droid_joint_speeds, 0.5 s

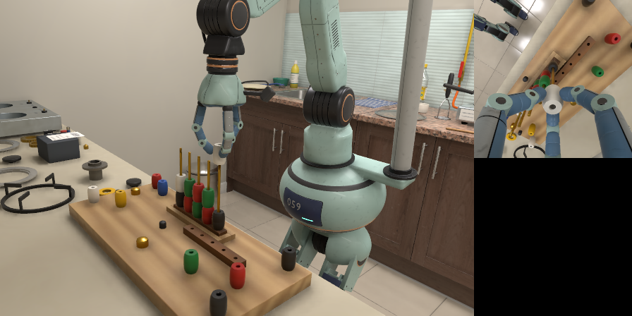R joints -10 11 99 -2 63 2, 448 72 233, -1 -1 -100, 99 14 -1, 22, tips 0 -19 146, 16 9 146, -17 10 146. Torso joints 279. Base. Camera 908 625 450, -64 -70 -31, -74 67 4

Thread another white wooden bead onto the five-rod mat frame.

[0.00, 0.08, 0.12, 0.00, -0.20, 0.00, 0.95, 0.000, 0.000, 0.000, 0.000, 0.000, 0.000, 0.000, 0.000, 0.000, 0.000, 0.000, 0.000, 0.000]
